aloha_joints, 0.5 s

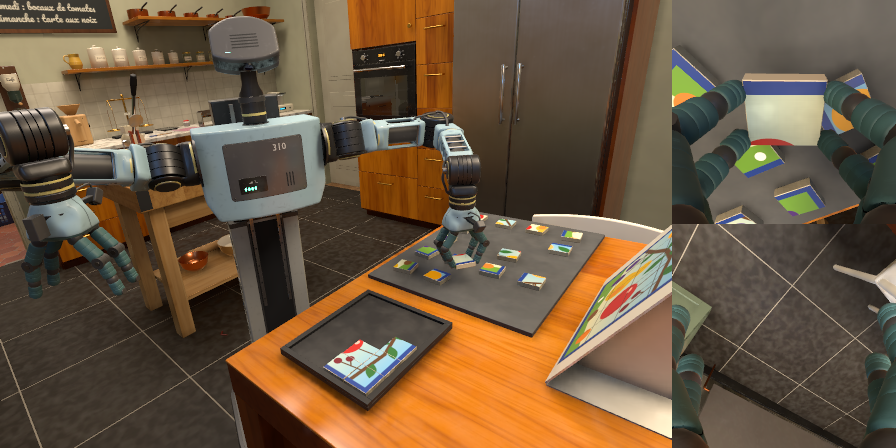R joints 125 68 -109 98 -75 102 144, 451 -361 261, 0 0 -100, 43 91 0, 112, tips 19 -66 131, 19 66 131, -19 66 131, -19 -66 131. L joints 105 91 -115 119 -95 82 -72, 372 394 73, -1 1 -100, -18 -98 -1, 45, tips 19 31 131, 19 -30 131, -19 -30 131, -19 31 131. Torso joints 637. Base. Camera 1089 -172 526, -88 31 -36, 36 93 -9
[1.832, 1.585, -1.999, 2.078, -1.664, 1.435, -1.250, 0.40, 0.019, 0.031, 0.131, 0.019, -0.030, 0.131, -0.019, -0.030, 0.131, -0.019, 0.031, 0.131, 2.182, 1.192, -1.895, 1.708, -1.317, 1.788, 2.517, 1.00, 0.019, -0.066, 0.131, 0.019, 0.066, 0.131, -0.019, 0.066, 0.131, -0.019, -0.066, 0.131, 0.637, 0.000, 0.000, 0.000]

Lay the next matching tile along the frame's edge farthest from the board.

[1.781, 1.026, -1.975, 2.054, -1.574, 1.321, -1.125, 0.27, 0.019, 0.024, 0.130, 0.019, -0.018, 0.128, -0.019, -0.018, 0.128, -0.019, 0.019, 0.129, 2.184, 1.193, -1.894, 1.708, -1.315, 1.790, 2.517, 1.00, 0.019, -0.066, 0.131, 0.019, 0.066, 0.131, -0.019, 0.066, 0.131, -0.019, -0.066, 0.131, 0.636, 0.000, 0.000, 0.000]
